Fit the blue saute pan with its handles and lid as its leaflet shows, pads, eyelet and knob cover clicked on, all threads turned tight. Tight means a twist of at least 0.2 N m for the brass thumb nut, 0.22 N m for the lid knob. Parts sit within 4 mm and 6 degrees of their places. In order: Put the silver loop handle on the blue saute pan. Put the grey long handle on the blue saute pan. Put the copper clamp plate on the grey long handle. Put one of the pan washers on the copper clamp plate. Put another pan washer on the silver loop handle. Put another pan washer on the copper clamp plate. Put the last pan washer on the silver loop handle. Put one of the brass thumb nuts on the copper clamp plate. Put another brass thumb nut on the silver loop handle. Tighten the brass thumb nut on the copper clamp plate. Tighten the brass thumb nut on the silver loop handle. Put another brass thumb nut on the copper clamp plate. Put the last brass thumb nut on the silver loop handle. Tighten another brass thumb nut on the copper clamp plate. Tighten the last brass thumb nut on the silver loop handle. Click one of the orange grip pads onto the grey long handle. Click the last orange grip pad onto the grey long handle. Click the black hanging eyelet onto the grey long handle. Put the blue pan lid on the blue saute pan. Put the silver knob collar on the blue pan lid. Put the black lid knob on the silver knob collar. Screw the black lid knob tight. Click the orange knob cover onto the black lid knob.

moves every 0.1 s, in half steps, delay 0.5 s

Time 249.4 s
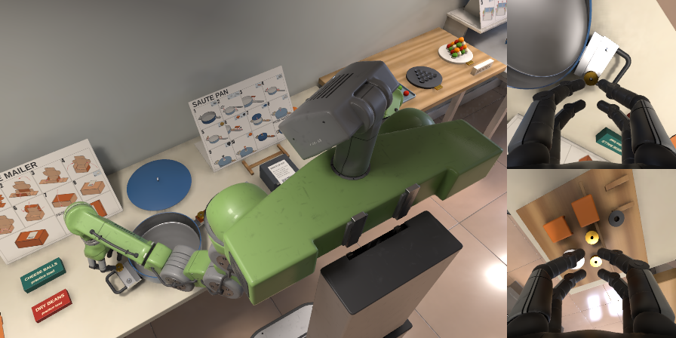C550 R608786513500600500493500600017t519483647i518517647m482517647r482483647e587741442 L375781395500600500467500406018t519516647i518483647m482483647r482517646e444740367

R501500498500496500500
R500504500500480500500
R500510500500462500500
R499514502500446500500
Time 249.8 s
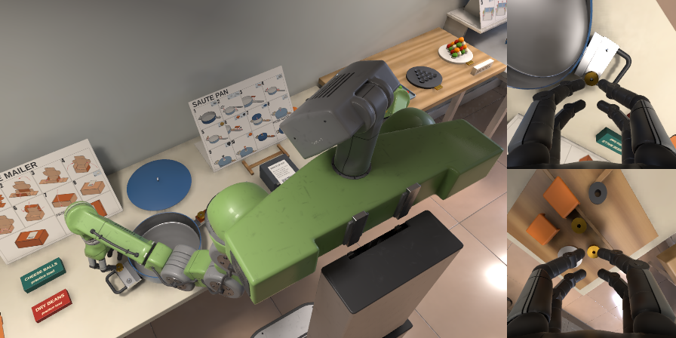C550 R613789515499600500518500598017t519483647i518517647m482517647r482483647e589742443 L375781395500600500467500406018t519516647i518483647m482483647r482517646e444740367

R499516502500440500500
R499522502500450500500
R498528499501464498500
R500534500501480498500
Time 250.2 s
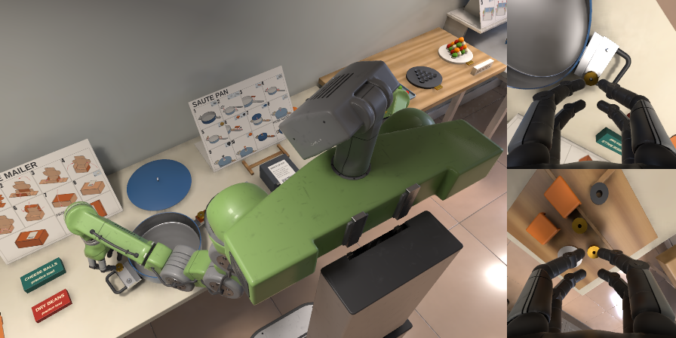C550 R613789515500600500513500599017t519483647i518517647m482517647r482483647e589742443 L375781395500600500467500406018t519516647i518483647m482483647r482517646e444740367

R501534498t500503500i500497500m500497500r500503500
R501522498t500505500i500495500m500495500r500505500
Rt500505500i500495500m500495500r500505500
Rt500505500i500494500m500495500r500505500
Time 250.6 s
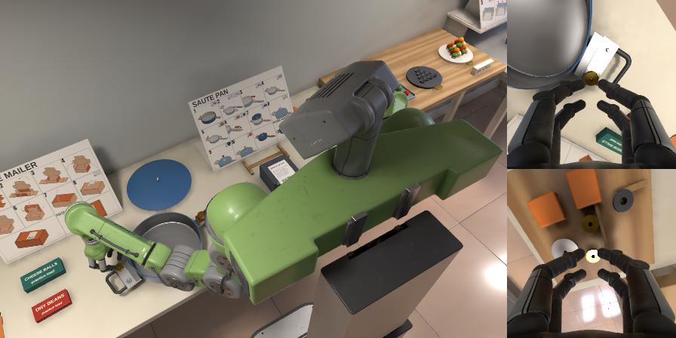C550 R613793515500600500475500597017t519483647i518517647m482517647r482483647e589742443 L375781395500600500467500406018t519516647i518483647m482483647r482517646e444740367

Rt500505500i500495500m500495500r500505500
Rt500505500i500494500m500495500r500505500
Rt500505500i500494500m500494500r500505500
Rt500502500i500497500m500496500r500503500
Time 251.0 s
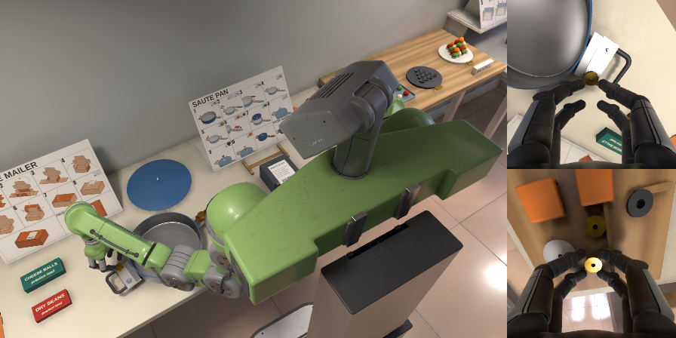C550 R613800516500600500466500594012t519486647i518514647m482515647r482485647e589743442 L375781395500600500467500406018t519516647i518483647m482483647r482517646e444740367

Rt500504498i500493497m500494497r500506497
Rt500508495i500487493m500488493r500512493
R501498498t500513494i500481490m500482491r500518491
R501490498
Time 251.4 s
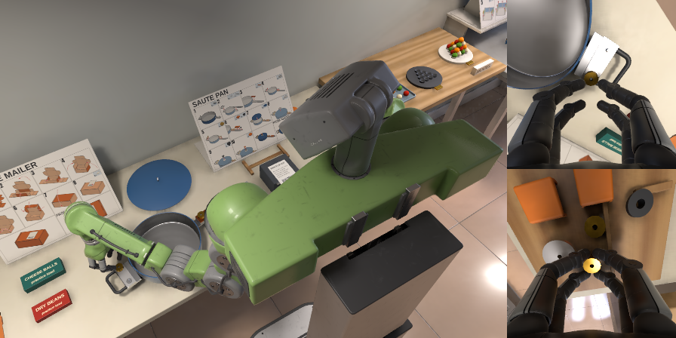C550 R613800516501600500467500594001t519492647i518509647m482510647r482491647e589743442 L375781395500600500467500406018t519516647i518483647m482483647r482517646e444740367

R501482498i500484492m500485493
R501472498
R501468498
R501466498t499509496i500487494m500488494r500513494
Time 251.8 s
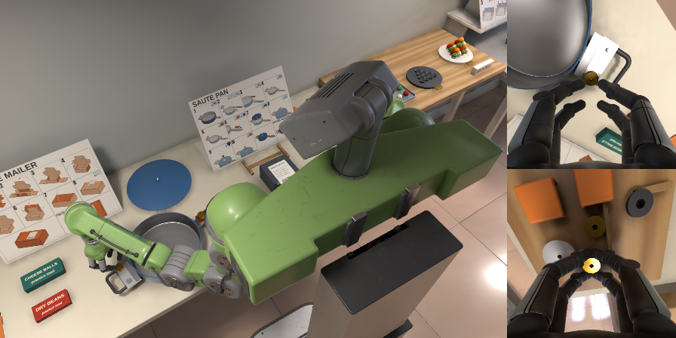C550 R613800515501600500467500594000t519494646i518506647m482506646r482494646e589743442 L375781395500600500467500406018t519516647i518483647m482483647r482517646e444740367

R501468498
R501480498t499507497i500489495m500490495r500511495
R500492500t499506497i500491496m500492496r500509496
Rm500492497r500508496
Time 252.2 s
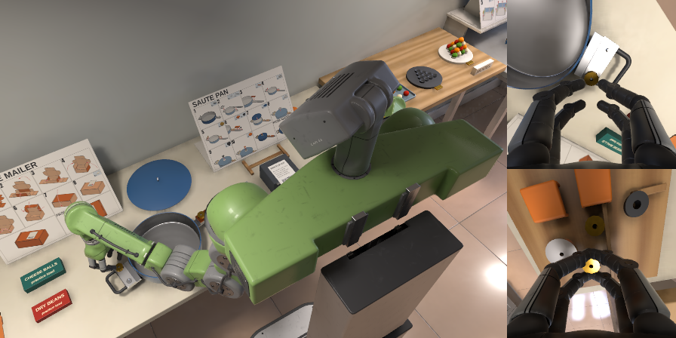C550 R613797516501600500467500594000t519497646i518503645m482503645r482497645e589743442 L375781395500600500467500406018t519516647i518483647m482483647r482517646e444740367

Rt499505497i500492496m500493497r500507496
Ri500491496m500492497 L501496498
Rt499506497i500490495m500491496r500509496 L501482498
Rt499508496i500488494m500489494r500511495 L501468498
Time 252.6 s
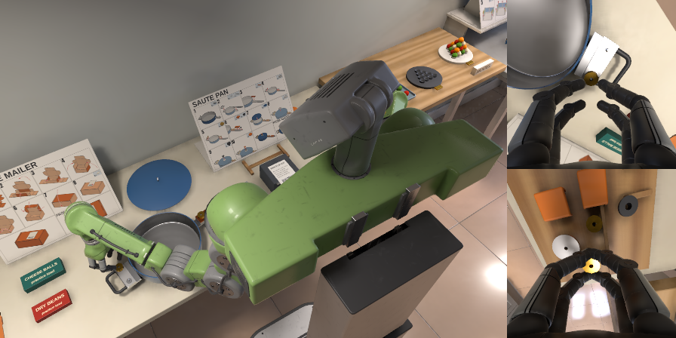C550 R613791515501600500467500594000t519497646i518503646m482503645r482497646e589742443 L375781395500600500467500406018t519516647i518483647m482483647r482517646e444740367

L501464498
Rt499507497i500490495m500491495r500509495 L502468496
Rt499508497i500489495m500490496r500510495e499502502 L501480498e500482500
L501492498
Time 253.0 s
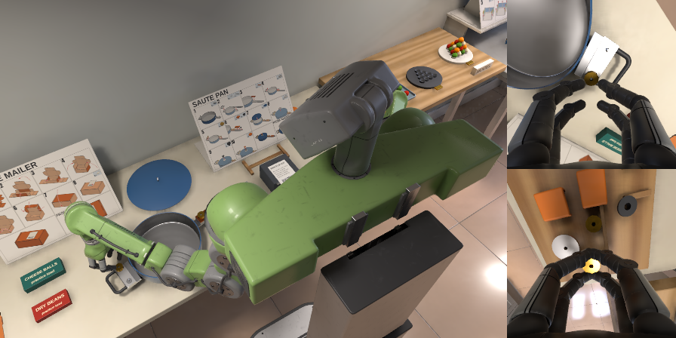C550 R613791516501600500467500594000t519496646i518503646m482503646r482497645e589741443 L375781395500600500467500406018t519516647i518483647m482483647r482517646e443740367

Rt499506497i500491496m500492496r500509496 L501498498500500500500
Rt499504498i500494497m500495498r500505498 L501500498
hold
Rt499505498i500493497m500493497r500507497
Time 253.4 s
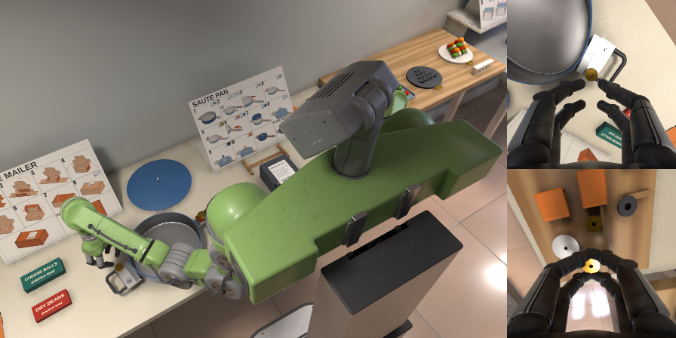C550 R613791516501600500467500594000t519496646i518503646m482503645r482497646e589741443 L375775395500600500467500406018t519516647i518483647m482483647r482517646e443737368

Rm500494497 L501498498 B500495500
Rr500506497 B499487500
Rt499503498i500495497m500496498r500505498 B499477500
B499467500
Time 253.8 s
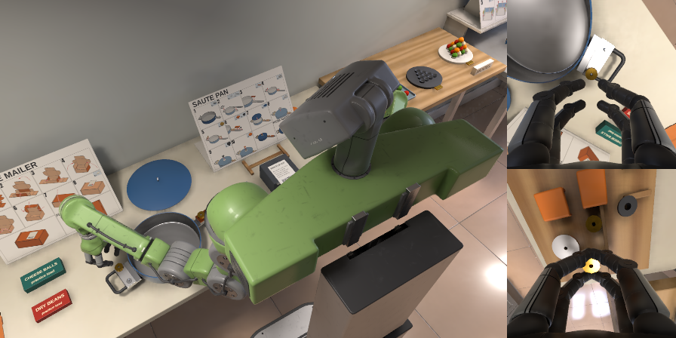C550 R613791516501600500467500594000t519497646i518503646m482503646r482497646e589742443 L375774395500600500467500406018t519516647i518483647m482483647r482517646e443735368

Rt499505498i500493497m500494497r500507497 B499458499
Rt499507497i500490496m500490496r500510496 B498451499
R504500500t499508497i500489495m500489495r500511495 B497446499
Rt499505498i500492497m500493497r500507497 B497441500
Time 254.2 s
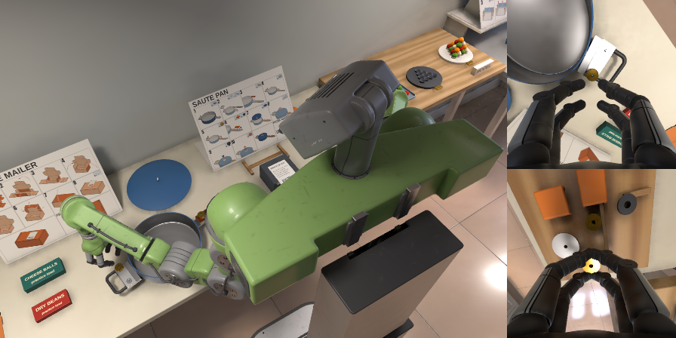C550 R614790516501600500467500594000t519497646i518503646m482503646r482497646e591742444 L376774395500600500467500406018t519516647i518483647m482483647r482517646e445735369

Rt499502499i500496498m500497498r500503498 B497439500
Rt499501499i500498499m500499499r500501499 B498437499
Rm500498499r500502499 B497436499
Rt499504498i500495497m500495498r500505498 B497437499
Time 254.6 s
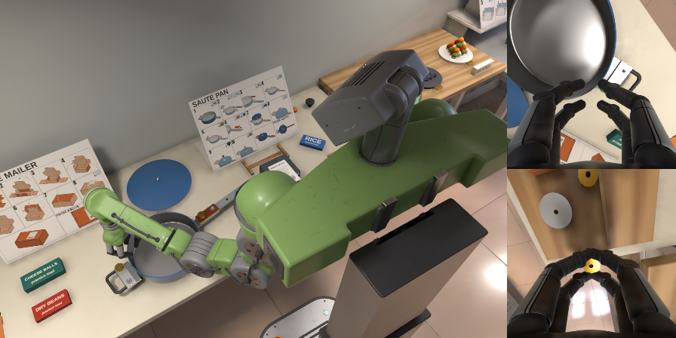C550 R630791524501600500467500594000t519497646i518503646m482503646r482497646e606742452 L392774404500600500467500406018t519516647i518483647m482483647r482517646e460735376

Ri500493497m500493497r500507497 B497441499
Rt499505498 B498446499
Ri500493497m500493497r500507497 B498451500
Rt499504498i500494497m500494497r500506497 B499459500
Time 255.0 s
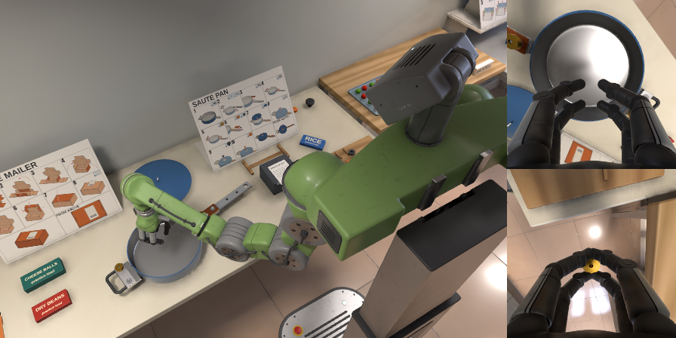C550 R653791535501600500467500594000t519497647i518503646m482503646r482497646e629742462 L415774415500600500467500406018t519516647i518483647m482483647r482517646e483735387

Rt499503498i500495497m500495498r500505498 B499467500
B499476499
Rt499506497i500492496m500492496r500508496 B499485500
Rt499507497i500490495m500490495r500510495
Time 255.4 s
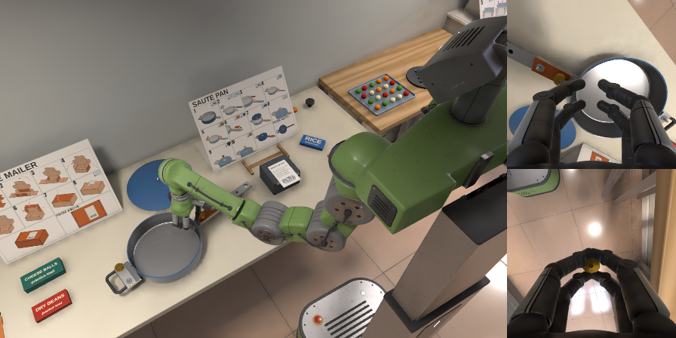C550 R677791546500600500467500594000t519497646i518503646m482503646r482497646e652742473 L438773427500600500466500406018t519516647i518483647m482483647r482517646e505735399

Ri500489495m500489495r500511495
Ri500490496m500491496r500510496
Rt499504498i500493497m500493497r500507497
Rt499503499i500495498m500496498r500505498
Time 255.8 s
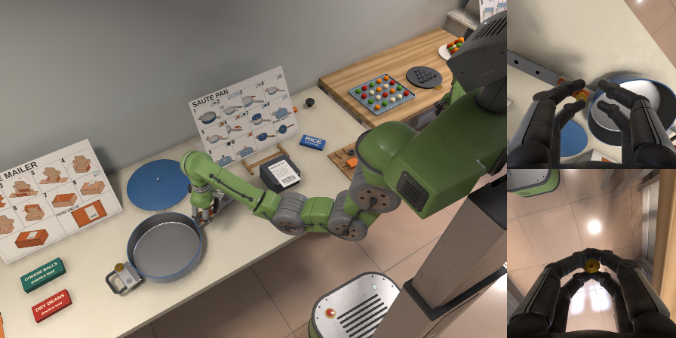C550 R690791552500600500467500594000t519497646i518503646m482503646r482497646e665742480 L451773433500600500466500406018t519516647i518483647m482483647r482517646e518735405

Rr500504498
Rm500495498r500505498
Ri500496498m500496498r500504498
Rt499502499i500497499m500497499r500503499
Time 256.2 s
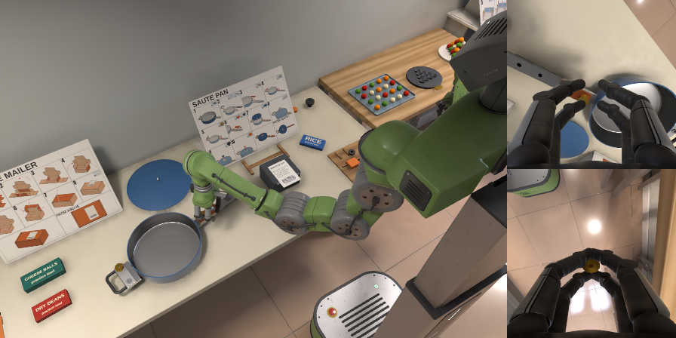C550 R690791552501600500467500594000t519497646i518503646m482503646r482497646e666742480 L452774433500600500466500406018t519516647i518483647m482483647r482517646e520735406

hold
hold
L515492506
Re499502502 L536482518500502500500e525486502
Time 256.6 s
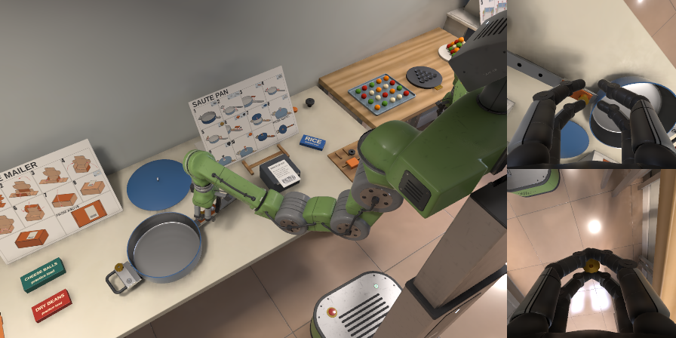C550 R691791553500600500467500594000t519497647i518503646m482503646r482497646e666742480 L452774434500600500466500406018t519516647i518483647m482483647r482517646e520735406

Re499504502 L564480533e547480503
Re499504502 L592484545500504500500e565480500
Re499504502 L609490554e575482498
Rr500503498e499504502 L616494560501504498500e576480496
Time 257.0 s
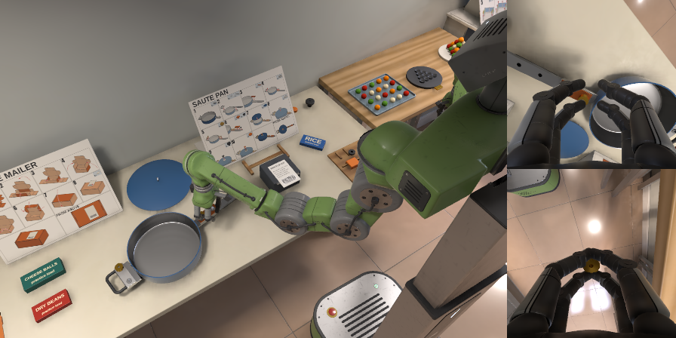C550 R690791552501600500467500594000t519497647i518503647m482503646r482497647e666742480 L452774433500600500466500406018t519516647i518483647m482483647r482517646e520735406

Re499504502 L617500562501504498500e570484496
Re499504502 L617500562501504498500e561492496
Rt499503499i500495498m500496498r500504498e499504502 L619500563499504497500e554494497
Rm500495498r500505498 L619500563499504497500e545498498
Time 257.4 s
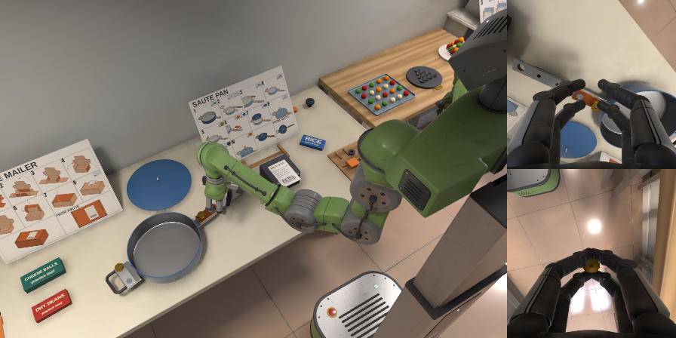C550 R690791552501600500467500594000t519497647i518503647m482503646r482497647e666742480 L464771440499600500465500406018t519516647i518483647m482483647r482517646e529733406

L619502563501504498500e537504501
Rt499502499i500497499m500498499r500503499 L619502563502504496500e531504505
Rt499501499i500498499m500499499r500502499 L620500561502504496500e526498509
Ri500499499 L618498560501504498500e523498517
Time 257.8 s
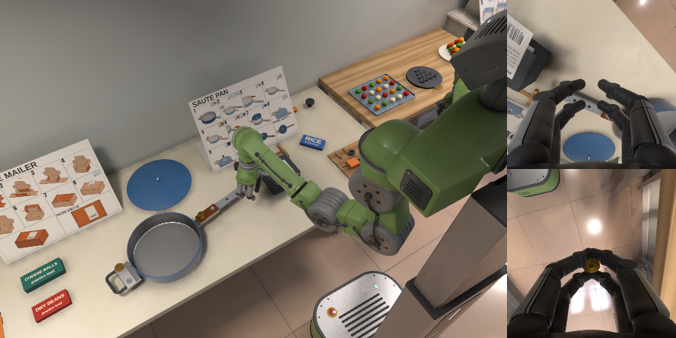C550 R691791553501600500467500594000t519497647i518503647m482503646r482497646e666743481 L489770453499600500462500407018t519516647i518483647m482483647r482517646e545730404

Rt499502498i500497498m500497498r500504498 L620500561501504498500e520502524
Rt500505498i500493497m500493497r500507497 L619502563502504496500e519498530
Rt500507497i500490495m500490495r500510495 L619500563502504496500e521496537
Rt499508496i500488494m500488494r500512494 L619500563501504498500e522498545
